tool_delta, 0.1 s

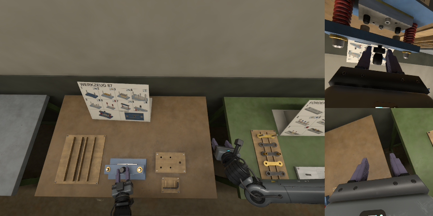R 301 727 87, 10 78 62, 99 0 -16, 58. L -218 827 -53, -20 49 84, -97 1 -24, 40. Base. Head 0 69. Camera 953, 0 93 36, 100 0 0

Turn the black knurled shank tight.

R500500500 L490500482500504493500 B500500500
